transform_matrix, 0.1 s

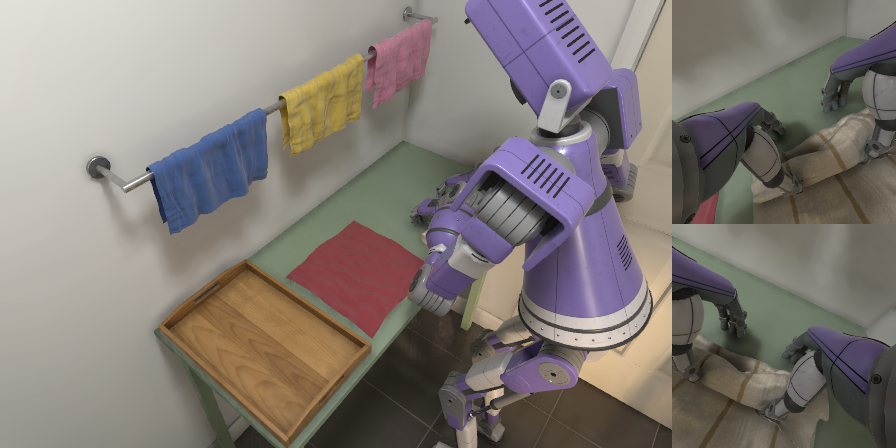R 338 -238 21, -2 21 -98, 100 -1 -2, 77, tips 15 1 124, 21 92 126, 4 92 125, -12 92 122. L 339 -132 22, -2 -21 -98, -100 1 2, 76, tips 15 -1 124, 21 -92 125, 4 -92 125, -13 -93 121. Base. Camera -116 832 972, 49 -55 -68, -76 -65 -2
right matrix: 0.017 1.000 -0.020 0.338 0.977 -0.012 0.211 -0.238 0.211 -0.023 -0.977 0.021; gripper: 0.077; thumb: 0.015 0.001 0.124; index: 0.021 0.092 0.126; middle: 0.004 0.092 0.125; ring: -0.012 0.092 0.122
left matrix: -0.001 -1.000 -0.021 0.339 -0.979 0.006 -0.206 -0.132 0.206 0.020 -0.978 0.022; gripper: 0.076; thumb: 0.015 -0.001 0.124; index: 0.021 -0.092 0.125; middle: 0.004 -0.092 0.125; ring: -0.013 -0.093 0.121
base: 0.000 0.000 0.000

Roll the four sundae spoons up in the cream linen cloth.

right matrix: 0.024 0.998 -0.054 0.337 0.978 -0.012 0.207 -0.238 0.206 -0.057 -0.977 0.020; middle: 0.004 0.092 0.126; ring: -0.012 0.093 0.122
left matrix: 0.005 -0.999 -0.049 0.339 -0.978 0.005 -0.206 -0.132 0.206 0.049 -0.977 0.021; thumb: 0.015 -0.001 0.125; index: 0.021 -0.091 0.125; ring: -0.013 -0.093 0.122
